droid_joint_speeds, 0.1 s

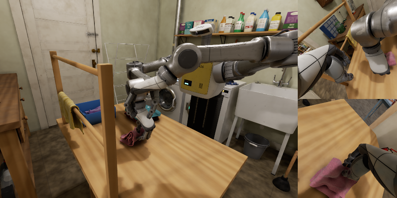R joints 84 19 -73 75 93 -76 -31, 657 74 857, 7 -37 -93, -18 91 -37, 10, tips 15 32 135, 26 56 136, 7 59 137, -11 53 132. L joints 98 63 -89 94 109 -41 -3, 739 174 1034, 5 -6 -100, -64 77 -8, 34, tips 14 -25 134, 25 -76 135, 6 -76 136, -12 -77 131. Torso joints 636. Base. Camera 1026 521 1252, -63 -69 -34, -75 66 4

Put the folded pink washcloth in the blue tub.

[0.24, 0.32, -0.09, 0.31, 0.24, 0.11, 0.23, 1.00, 0.000, 0.000, 0.000, 0.000, 0.000, 0.000, 0.000, 0.000, 0.000, 0.000, 0.000, 0.000, 0.04, 0.00, 0.02, -0.02, 0.03, -0.05, 0.00, 0.67, 0.000, 0.000, 0.000, 0.000, 0.000, 0.000, 0.000, 0.000, 0.000, 0.000, 0.000, 0.000, -0.027, 0.000, 0.000, 0.00]
